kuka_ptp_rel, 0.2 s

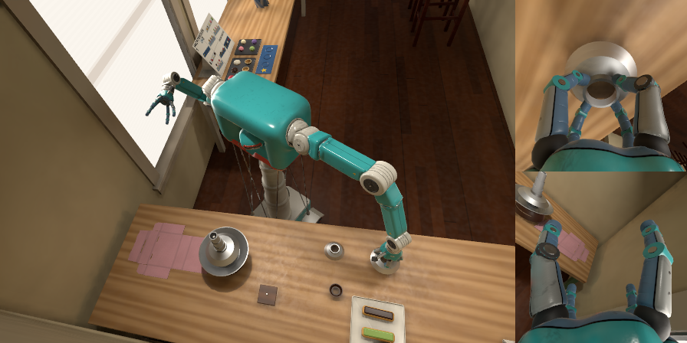R joints -19 33 66 140 -71 75 -111, 271 -423 447, 85 50 -17, 51 -86 -2, 126, tips 0 -73 123, 72 0 123, 0 72 123, -72 0 123. L joints 22 100 -104 74 -15 28 -140, 90 746 61, 0 -1 -100, 38 -93 1, 44, tips 0 29 123, 29 0 122, 0 -28 123, -28 0 123. Torso joints 586. Base. Camera 662 759 1456, -34 -46 -82, -65 74 -15

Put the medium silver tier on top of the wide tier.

R: PTP_REL {A1 0.01, A2 0.03, A3 -0.04, A4 0.07, A5 -0.06, A6 -0.04, A7 0.08}
L: PTP_REL {A1 0.95, A2 2.29, A3 0.06, A4 1.72, A5 -1.94, A6 0.77, A7 1.40}
L: GRIP(28.9)
L: SET_thumb({thumb_x 0.0, thumb_y -1.7, thumb_z -1.7})
L: SET_index({index_x -2.3, index_y 0.0, index_z -2.0})
L: SET_middle({middle_x 0.0, middle_y 2.1, middle_z -2.4})
L: SET_ring({ring_x 1.8, ring_y 0.0, ring_z -2.5})
